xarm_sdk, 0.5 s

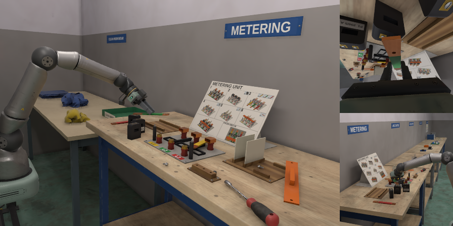R 642 -186 117, 46 -60 -65, 79 61 0, 24. Base. Camera -47 -1282 385, 58 79 -21, 81 -58 4
arm.set_servo_cartesian([641.9, -185.6, 117.1, 179.9, 49.2, 127.6])
arm.set_gripper_position(188)
base.move(0.0, 0.0, 0.0)

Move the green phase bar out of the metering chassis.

arm.set_servo_cartesian([599.1, -56.9, 116.2, 180.0, 46.2, 164.8])
arm.set_gripper_position(8)
